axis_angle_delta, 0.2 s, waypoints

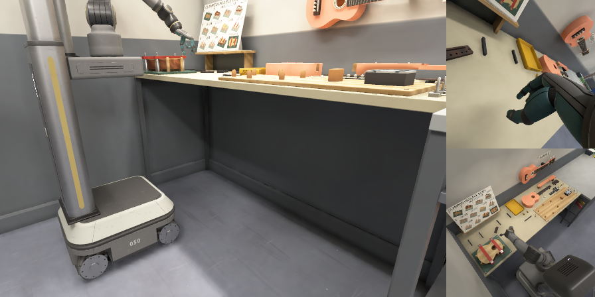R 471 22 911, -2 -1 -100, 66 -75 0, 16, tips 13 19 104, 13 59 105, 5 37 63. Base. Camera -286 -1228 877, 58 74 -32, 78 -62 -1

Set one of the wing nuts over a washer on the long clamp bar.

position: 2.9 -6.6 -1.2; rotation: 0.20 -0.34 -0.92 1.4; gripper: 1.1; thumb: 0.0 0.4 -0.1; index: 0.0 -0.4 -0.1; middle: 0.0 0.0 -0.1
base: 0.0 0.0 0.0
